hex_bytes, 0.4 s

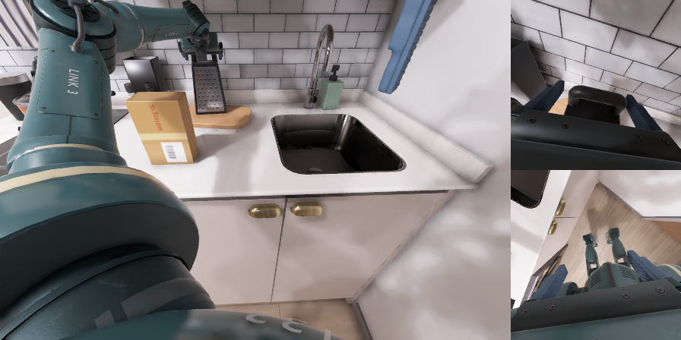R 154 35 123, 0 100 0, 74 0 -67, 110. L -191 107 803, -16 47 87, 98 1 17, 110. Camera 324, 0 63 78, 100 0 0

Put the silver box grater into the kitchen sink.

8008008008008008000007FF80C815800800800000
